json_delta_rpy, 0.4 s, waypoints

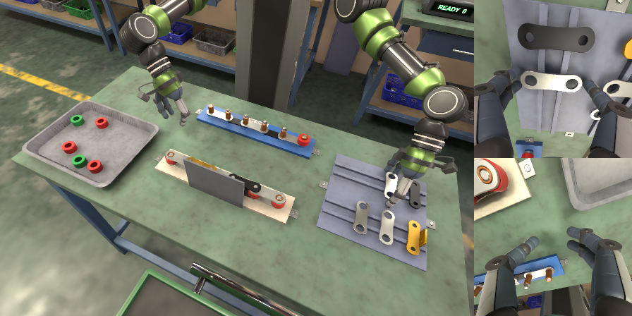R 353 -231 914, 0 1 -100, -49 -87 -1, 43, tips 0 -31 145, 12 30 147, -12 30 146. L 444 400 863, -2 0 -100, 97 -24 -2, 98, tips 0 58 145, 12 -57 147, -12 -57 146. Base. Camera 884 43 1439, -62 -9 -78, -18 98 2

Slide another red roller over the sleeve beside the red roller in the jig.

{"right": {"position": {"x": 9.7, "y": -179.8, "z": -10.2}, "rotation": {"roll": -0.4, "pitch": 0.4, "yaw": -11.3}, "thumb": {"thumb_x": 0.0, "thumb_y": 0.4, "thumb_z": 0.0}, "index": {"index_x": 0.0, "index_y": 0.1, "index_z": -0.1}, "middle": {"middle_x": 0.0, "middle_y": 0.6, "middle_z": -0.1}}, "left": {"position": {"x": -0.2, "y": -0.1, "z": 0.0}, "thumb": {"thumb_x": 0.0, "thumb_y": 0.3, "thumb_z": 0.0}, "index": {"index_x": 0.0, "index_y": 0.4, "index_z": -0.1}, "middle": {"middle_x": 0.0, "middle_y": -0.3, "middle_z": -0.1}}, "base": {"forward": -0.1, "left": -0.1, "turn_left": 0.0}}
